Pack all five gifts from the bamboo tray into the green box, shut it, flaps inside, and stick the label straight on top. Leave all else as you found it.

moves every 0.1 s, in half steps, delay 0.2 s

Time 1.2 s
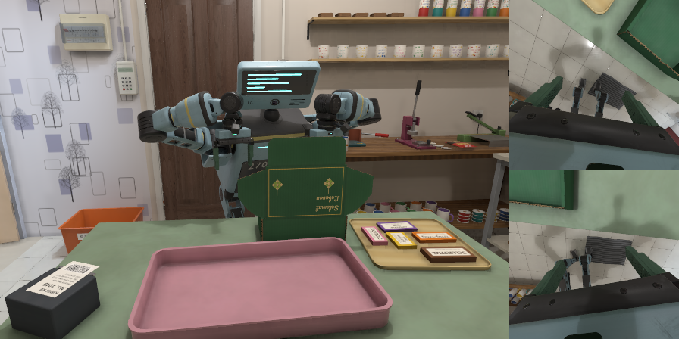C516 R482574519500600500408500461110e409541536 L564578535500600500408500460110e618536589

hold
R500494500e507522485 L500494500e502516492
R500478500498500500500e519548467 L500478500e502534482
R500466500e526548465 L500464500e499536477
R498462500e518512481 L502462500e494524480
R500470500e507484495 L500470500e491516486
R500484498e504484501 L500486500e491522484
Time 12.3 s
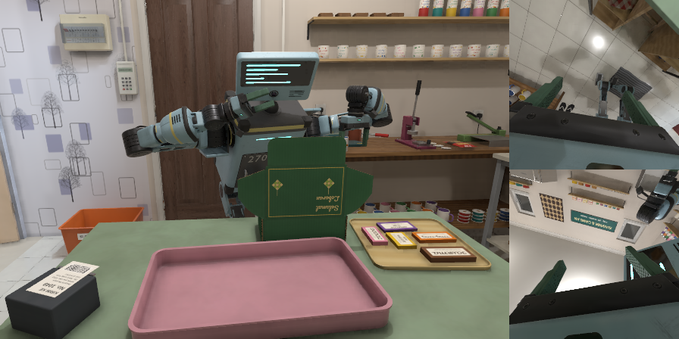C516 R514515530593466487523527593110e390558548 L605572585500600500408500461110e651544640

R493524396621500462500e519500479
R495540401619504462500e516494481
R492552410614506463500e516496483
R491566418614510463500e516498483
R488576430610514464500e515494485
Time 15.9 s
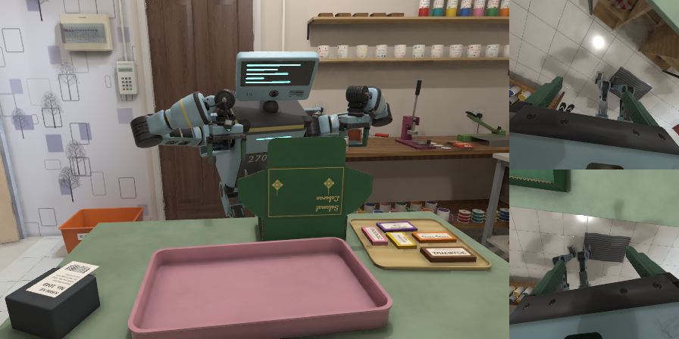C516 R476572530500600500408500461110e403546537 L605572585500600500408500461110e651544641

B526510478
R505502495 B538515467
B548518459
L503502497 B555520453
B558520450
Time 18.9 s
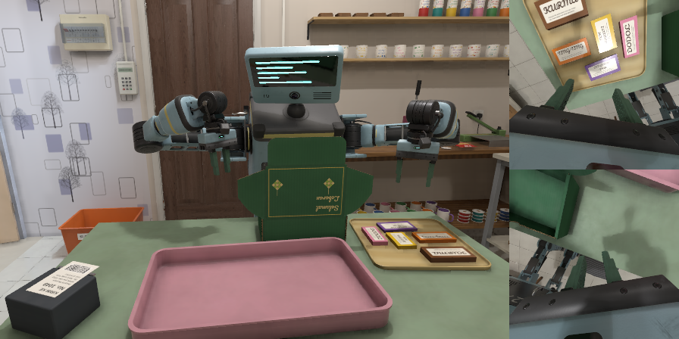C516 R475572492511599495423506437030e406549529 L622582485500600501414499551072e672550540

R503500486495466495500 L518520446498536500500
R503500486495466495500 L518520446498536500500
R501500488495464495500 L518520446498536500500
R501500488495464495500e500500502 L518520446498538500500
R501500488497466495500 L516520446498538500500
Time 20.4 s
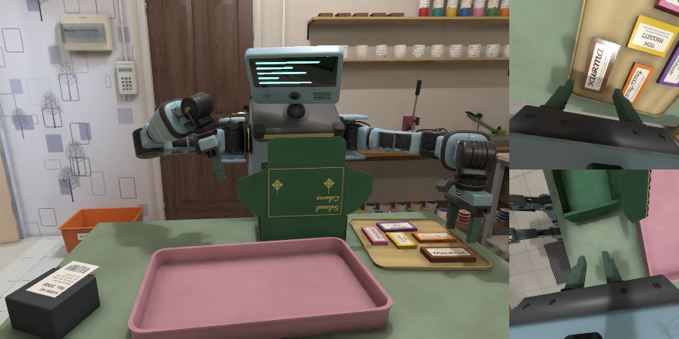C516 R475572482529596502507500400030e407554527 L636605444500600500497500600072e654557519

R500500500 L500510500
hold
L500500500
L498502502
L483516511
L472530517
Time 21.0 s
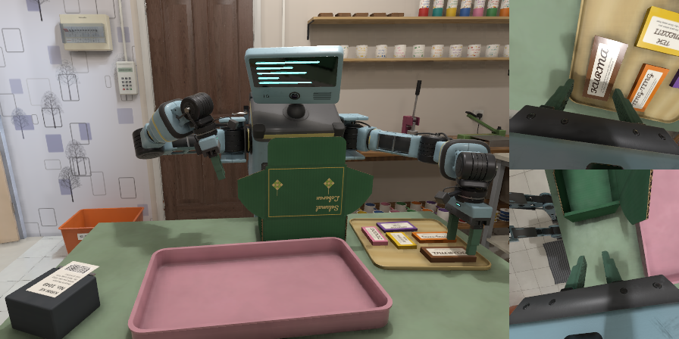C516 R475572482529596502508500400030e407554527 L637611443500600500499500600072e653561518

L479540514
L491542506
L498528502
hold
hold
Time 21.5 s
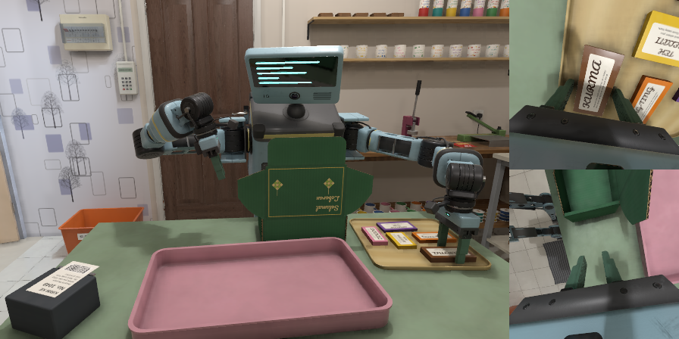C516 R475572482529596502508500400030e407554527 L632620445500600500499500600072e654565520

L500500500500500500481
hold
hold
hold
hold
hold
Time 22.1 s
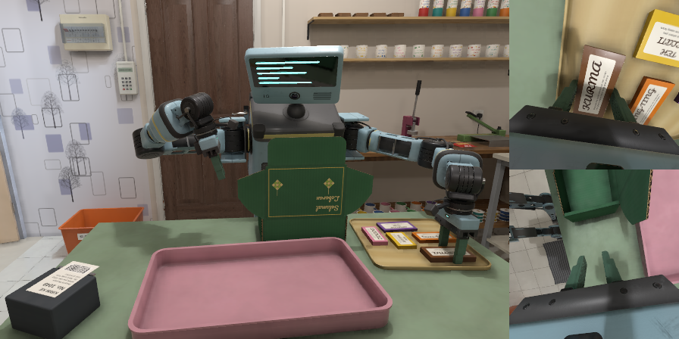C516 R475572482529596502508500400030e407554527 L632620445500600500499500600058e654565520

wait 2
L498470500e500480500
L495442505500496500500e502464498
L479430522500486500500e511466506
L465440542502474500500
L457456550502466500500
L452474553502464500500
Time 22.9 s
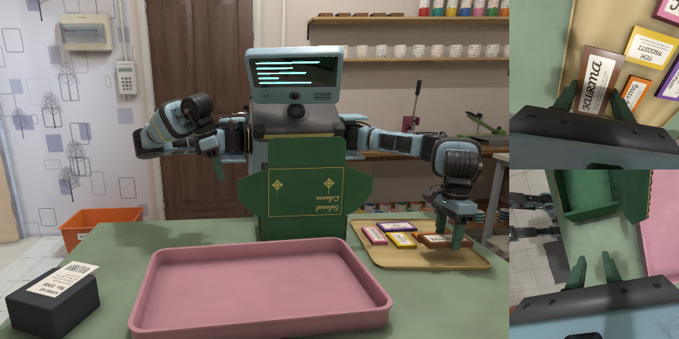C516 R475572482529596502508500400030e407554527 L629609448500600499491501600058e655560520

L449484555502464500500
L449484555502464500500
L449484555502462500500
L449484555502462502500
L449484555502462502500
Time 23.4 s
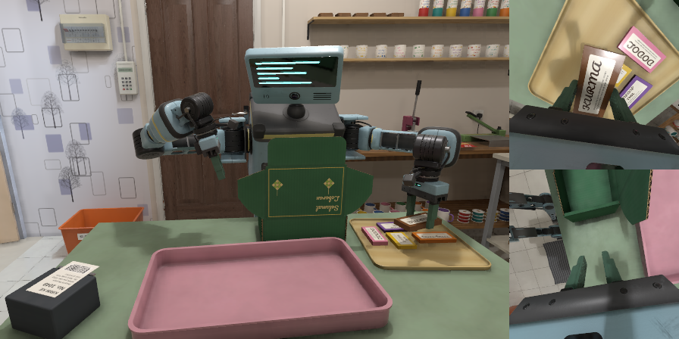C516 R475572482529596502508500400030e407554527 L616602462501600500459501591058e660558524

L449484555502464500500e502488502
L449484555502464500500e498484500
L450484553502462500500
L448484550502462500500
L445486548502464500500
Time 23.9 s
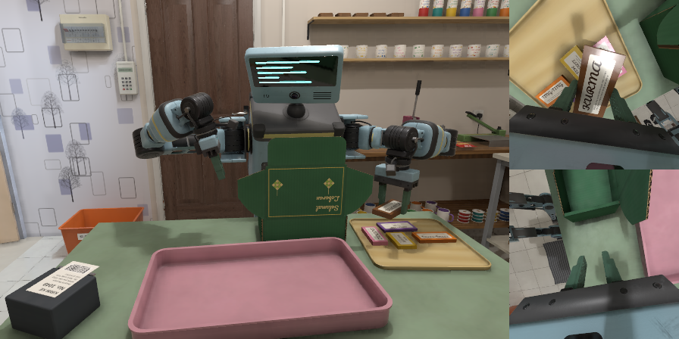C516 R475572482529596502508500400030e407554527 L602598477500600500430500572058e661556526

L439486544502464500500
L432488539500462500500
L424488531500464500500
L415490523502464500500e445482460
L408494511502464500500e430482454
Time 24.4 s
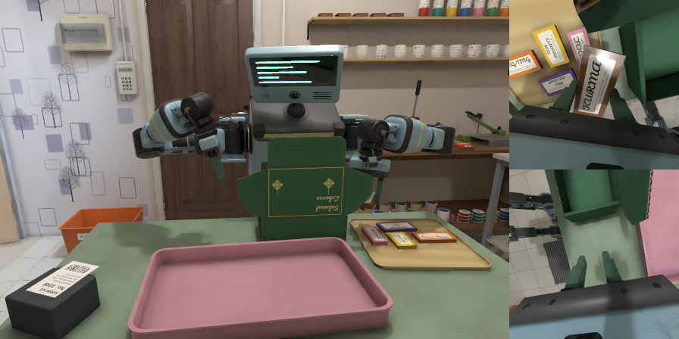C516 R476572482529596502508500400030e407554527 L583594489500600499409501541058e653553519

L400496501500464500500e422482455
L395496496500466502500
L394498490500468502500
L394506488500470500500
L398514489500470500500
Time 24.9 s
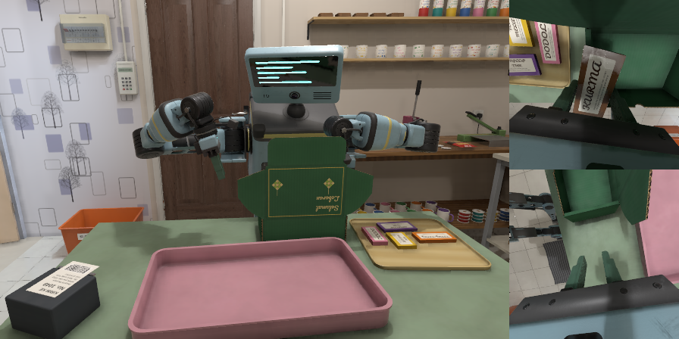C516 R475572482529596502508500400030e407554527 L557593489500600500400500509058e631549507

L420542491500476502500
L448574493500486502500e455530488
L477594495500492502500
L495594497
L502578500
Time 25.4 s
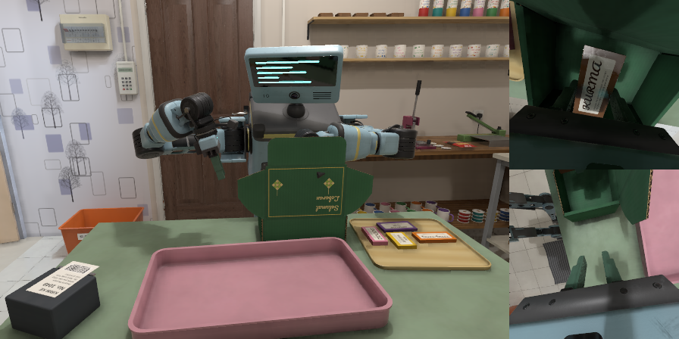C516 R475572482529596502508500400030e407554527 L539605486500600500400500492058e614552502

L502554500
L500528500
L500508500500500500515
hold
hold
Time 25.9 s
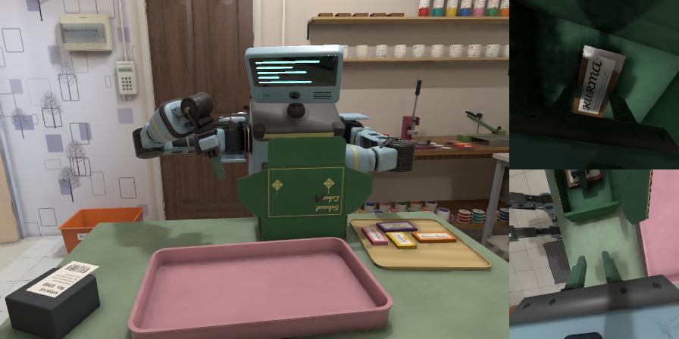C516 R475572482529596502508500400030e407554527 L538620486500600500400500491058e614562502

hold
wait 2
L500470500
L500436500
L502406500500502500500e498444502
L510398502500504500500
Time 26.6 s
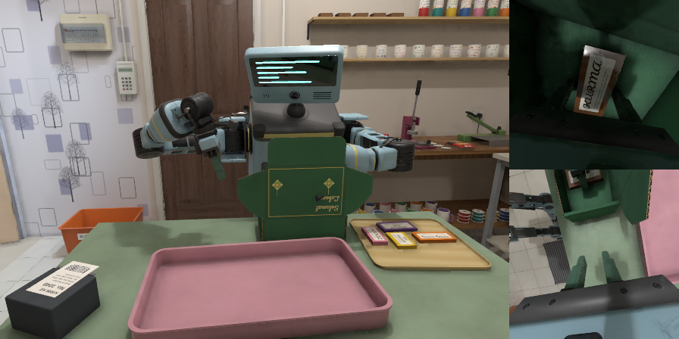C516 R475572482529596502508500400030e407554527 L538618486500600500400500491073e614561502

L536412502500512500500
L569436502500522500500
L596466502500528500500
L608488503500532500500e598498531
L609500505500536498500
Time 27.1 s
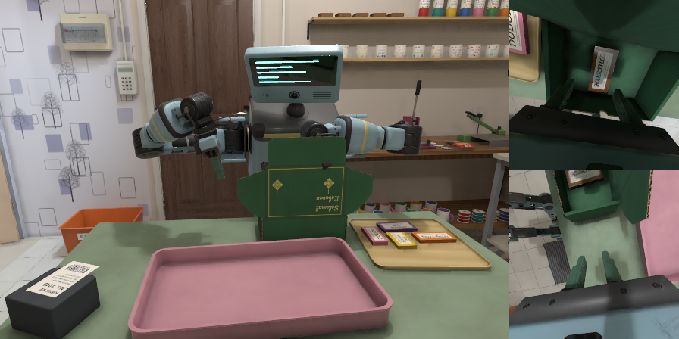C516 R475572482529596502508500400030e407554527 L546595487500600500400500500073e621549504

L604502504500536498500
L593504504500536500500
L581506503500538500500
L573508501498538498500
L565508502498538498500
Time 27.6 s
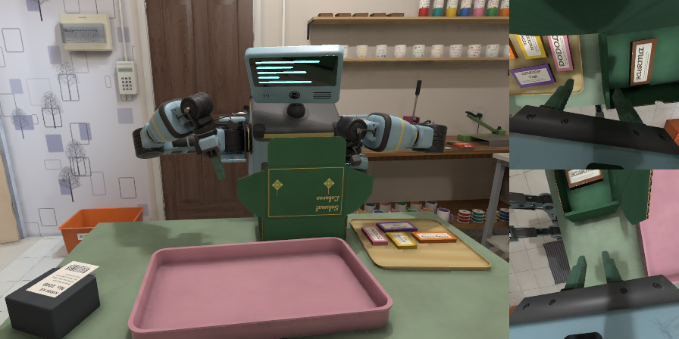C516 R475572482529596502508500400030e407554527 L574594488499600500405499531073e646551514

L561508503500538500500
L557508502500538500500e540502535
L553508501500538500500
L549508502500538500500
L547510502500538498500
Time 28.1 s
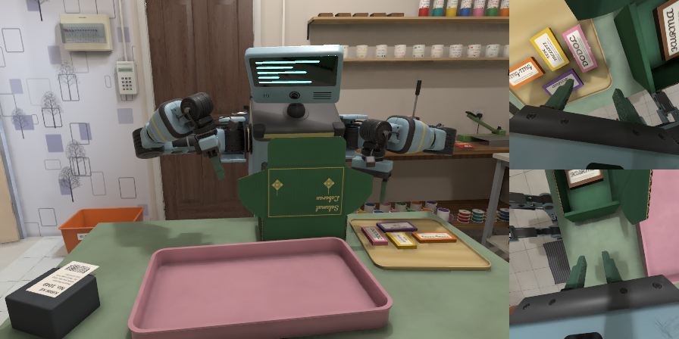C516 R475572482529596502508500400030e407554527 L591596489500600500422500563073e659554524

L545510501498538498500
L543510501498538500500
L543510501500538500500
L545510501500538500500
L545510501500538500500
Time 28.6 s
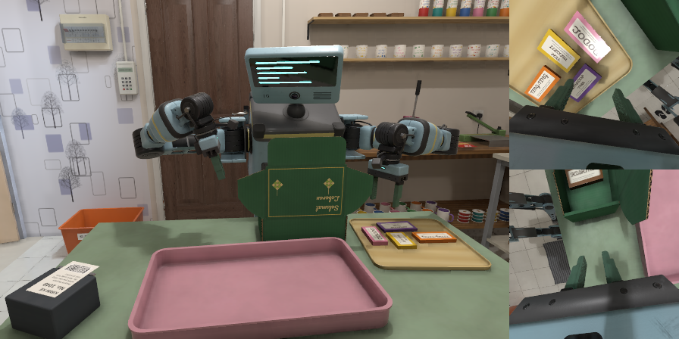C516 R475572482529596502508500400030e407554527 L604598490500600500449500586073e667557532

L545514501498538500500
L541520501498536500500
L530532502500528500500
L518540502500516500500e509506516
L508528500500508498500e505502507
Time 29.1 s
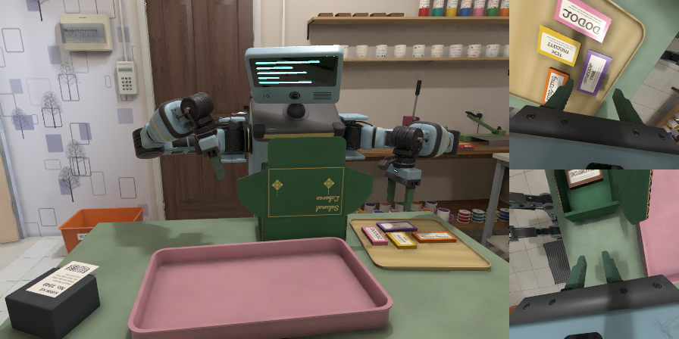C516 R475572482529596502508500400030e407554527 L616602490500600500482500598073e673560541

L504510499
L500502500500500500500
hold
L500504500
L501528496500502500500
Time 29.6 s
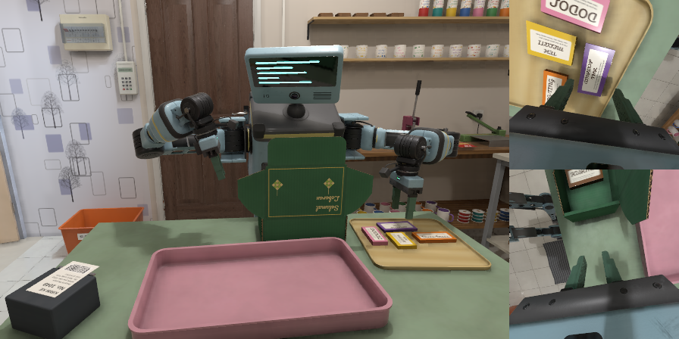C516 R475572482529596502508500400030e407554527 L618608490500600500490500600073e674561543

L501552494
L503558495500502500500
L500552498
L500530500
L500510500
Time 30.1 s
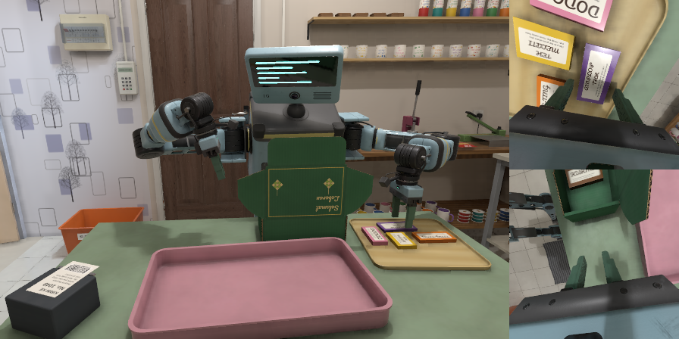C516 R475572482529596502508500400030e407554527 L619616490500600500491500600073e674564543

L500502500500500500480
hold
hold
hold
hold
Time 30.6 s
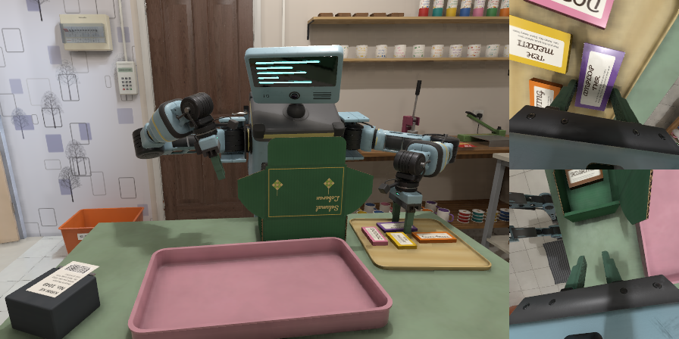C516 R475572482529596502508500400030e407554527 L619620490500600500492500600058e674566543

hold
L498470500500498500500
L496442501500494500500
L483434503500484500500
L472442504500474500500e490474481
L465458503500466500500
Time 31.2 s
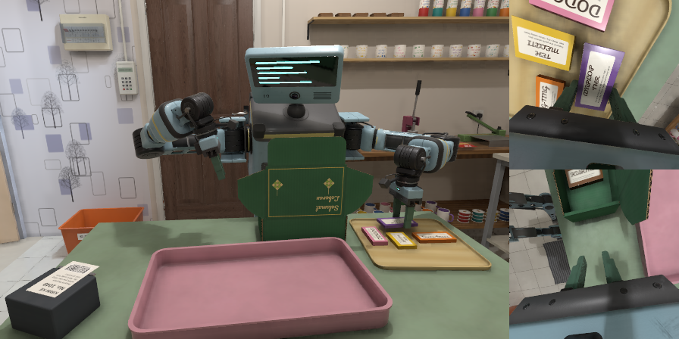C516 R476572482529596502508500400030e407554527 L618614490500600500489500599057e674564543

L463472502502462500500
L464480505502462500500
L464482505500464500500
L462484504500464500500
L462484504502462500500
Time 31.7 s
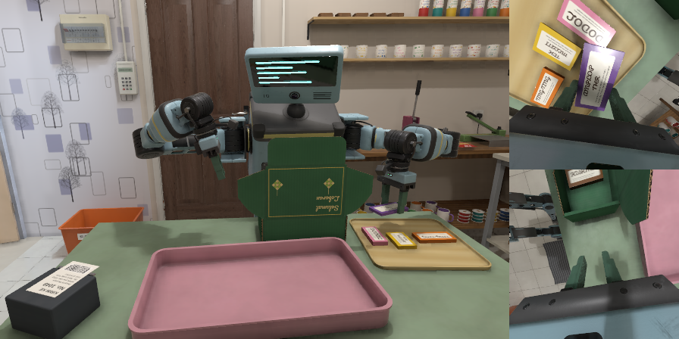C516 R475572482529596502508500400030e407554527 L609604490500600500460500592057e670560537

L460482504502462500500
L460484504500462502500
L458484503500462502500e475484474
L456486503500464500500e471482471
L451486502502464500500e468482469
